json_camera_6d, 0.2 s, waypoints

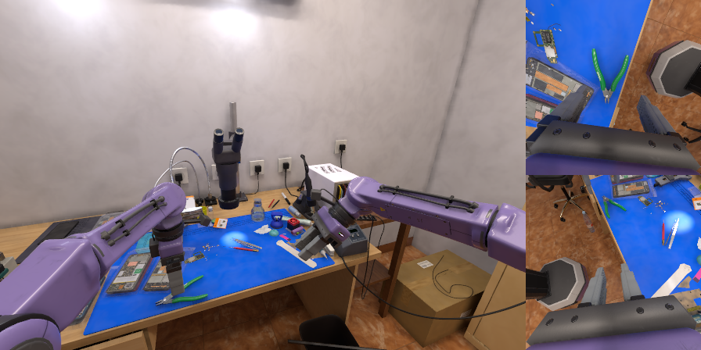R 106 199 573, -68 71 20, -12 -37 92, 28. L -223 258 559, 0 94 33, 40 31 -86, 90. Camera 519, 0 -94 -34
{"right": {"position": [0.106, 0.199, 0.573], "rotation": [-0.728, -0.601, -0.331, -0.115, -0.368, 0.923], "gripper": 0.028}, "left": {"position": [-0.223, 0.258, 0.559], "rotation": [0.917, -0.134, 0.375, 0.398, 0.307, -0.865], "gripper": 0.090}}

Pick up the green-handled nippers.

{"right": {"position": [0.106, 0.198, 0.573], "rotation": [-0.730, -0.598, -0.330, -0.117, -0.368, 0.923], "gripper": 0.028}, "left": {"position": [-0.210, 0.300, 0.594], "rotation": [0.880, -0.161, 0.447, 0.475, 0.298, -0.828], "gripper": 0.087}}
